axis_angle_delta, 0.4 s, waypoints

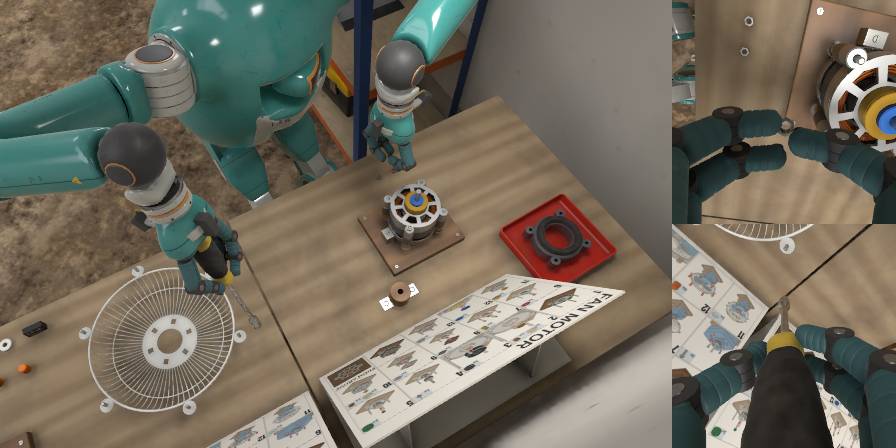R 438 -371 261, 35 0 -94, -52 83 -19, 15, tips 0 -17 145, 12 15 146, -12 16 146. L 412 11 153, 0 -2 -100, 99 -11 0, 2, tips 0 12 130, 12 -9 131, -12 -6 130. Base. Camera 762 -419 930, -36 30 -88, 68 73 -3

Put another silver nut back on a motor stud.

right position: 0.0 0.0 0.0; gripper: 0.1; thumb: 0.0 1.9 -0.9; index: 0.0 -1.6 -0.7; middle: 0.0 -1.5 -0.6
left position: 10.0 1.0 0.8; rotation: 0.02 -0.01 -1.00 30.7; gripper: 0.0; thumb: 0.0 -0.2 -0.2; index: 0.0 0.4 -0.2; middle: 0.0 0.0 0.0
base: 0.0 0.0 0.0
